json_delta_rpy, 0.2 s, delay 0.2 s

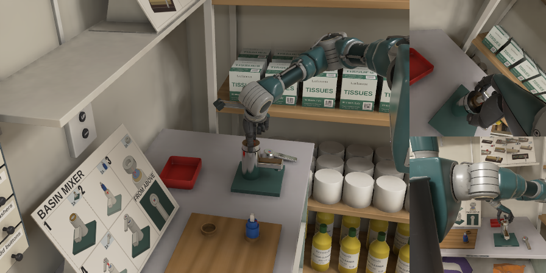R 472 -278 1017, 0 0 -100, 20 -98 0, 55, tips 15 11 124, 24 81 125, 6 80 125, -10 40 66, -21 39 60. Base. Camera 209 979 1753, 27 -83 -48, -96 -28 -5

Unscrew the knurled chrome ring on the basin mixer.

{"arm": {"position": {"x": -0.4, "y": 0.6, "z": 0.2}, "rotation": {"roll": 0.1, "pitch": 0.1, "yaw": 1.0}, "grip": 0.48, "thumb": {"thumb_x": 0.1, "thumb_y": 1.5, "thumb_z": 0.3}, "index": {"index_x": 0.0, "index_y": 1.5, "index_z": 0.7}, "middle": {"middle_x": 1.0, "middle_y": 1.2, "middle_z": -0.5}}}
